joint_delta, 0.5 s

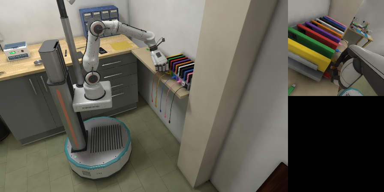R joints -15 9 106 -60 70 93, 628 28 926, 17 10 -98, 28 -96 -5, 1, tips 24 50 155, 26 81 158, 9 64 89, -14 61 79, -31 59 72. Torso joints 392. Base. Camera 241 -1273 1728, 13 78 -61, 98 -18 -1

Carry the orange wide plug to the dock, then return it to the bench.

R494519480483518521499t503517491i503485491m500500500r500500500l501500500 B500500500
